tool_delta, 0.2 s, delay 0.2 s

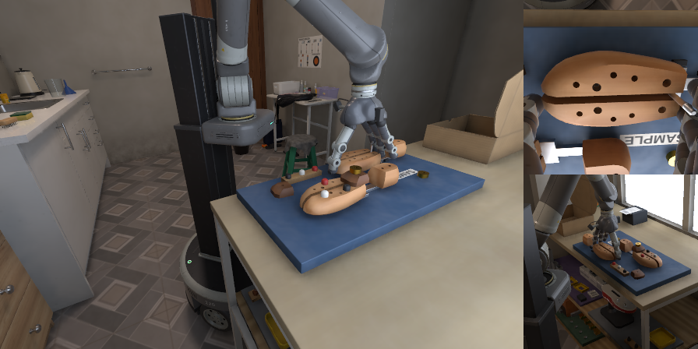R 264 278 653, 6 100 2, 91 -6 40, 152, tips 0 -90 175, 30 95 176, 0 87 178, -30 101 174. Base. Camera 343, -2 43 90, 100 5 0

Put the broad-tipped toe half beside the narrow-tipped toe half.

R500501486500500500500t500498500i500508496m500502500r500506496 B500500500
